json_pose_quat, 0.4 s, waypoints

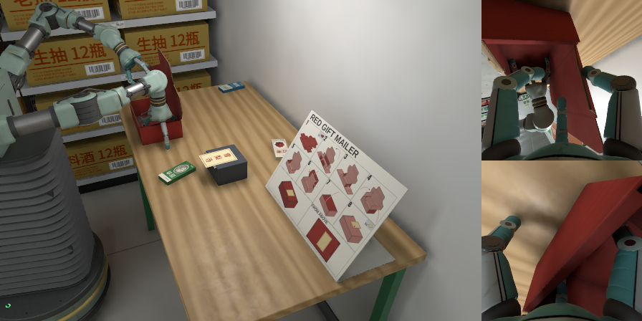R 615 57 15, 0 2 -100, -21 98 2, 136, tips 0 -76 147, 66 40 147, -65 37 147. L 574 288 163, 58 -49 -65, 57 82 -11, 66, tips 0 44 147, 34 -19 146, -34 -19 146. Base. Camera 680 -1291 828, 15 80 -58, 98 -18 0
{"right": {"position": [0.615, 0.057, 0.015], "rotation": [0.001, -0.104, 0.994, 0.011], "gripper": 0.136, "thumb": [0.000, -0.076, 0.147], "index": [0.066, 0.040, 0.147], "middle": [-0.065, 0.037, 0.147]}, "left": {"position": [0.574, 0.288, 0.163], "rotation": [0.380, 0.250, 0.874, -0.173], "gripper": 0.066, "thumb": [0.000, 0.044, 0.147], "index": [0.034, -0.019, 0.146], "middle": [-0.034, -0.019, 0.146]}, "base": [0.000, 0.000, 0.000]}

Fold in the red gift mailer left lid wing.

{"right": {"position": [0.614, 0.057, -0.001], "rotation": [0.001, -0.105, 0.994, -0.008], "gripper": 0.141, "index": [0.073, 0.038, 0.146], "middle": [-0.069, 0.037, 0.146]}, "left": {"position": [0.570, 0.238, 0.160], "rotation": [0.400, 0.288, 0.860, -0.134], "thumb": [0.000, 0.040, 0.147], "index": [0.036, -0.020, 0.146], "middle": [-0.036, -0.020, 0.146]}}
